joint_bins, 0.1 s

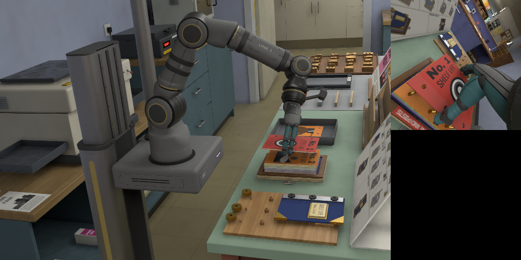R joints 7 20 17 103 -43 78 115, 446 -54 79, -12 -2 -99, 0 -100 2, 81, tips 14 -19 98, 18 99 98, 3 97 103. Torso joints 503. Base. Camera 635 -1274 588, -34 88 -34, 94 32 -10

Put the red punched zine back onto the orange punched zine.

128 128 128 128 128 128 128 255 128 128 128 128 128 128 128 128 128 128 128 128 128
